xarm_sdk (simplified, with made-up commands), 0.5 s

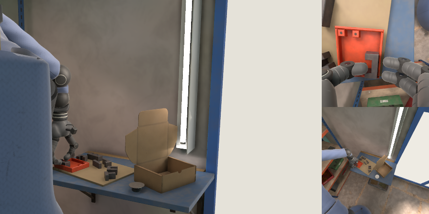R 625 -537 37, -1 -2 -100, -33 94 -1, 28, tips 0 -26 158, 15 24 160, -15 24 160. Base. Camera -735 -10 516, 79 -59 -17, -60 -80 3
arm.set_servo_cartesian([624.9, -537.2, 36.7, -179.2, -0.8, -160.5])
arm.set_gripper_position(154)
arm.move_thumb(0.0, -26.2, 158.4)
arm.move_index(15.2, 23.7, 160.5)
arm.move_middle(-15.2, 24.1, 160.4)
base.move(0.0, 0.0, 0.0)

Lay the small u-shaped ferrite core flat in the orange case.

arm.set_servo_cartesian([634.4, -561.0, 64.3, -179.4, -0.4, -156.0])
arm.set_gripper_position(149)
arm.move_thumb(0.0, -25.2, 158.4)
arm.move_index(15.2, 23.9, 160.4)
arm.move_middle(-15.2, 24.0, 160.3)
base.move(0.0, 0.1, 0.0)
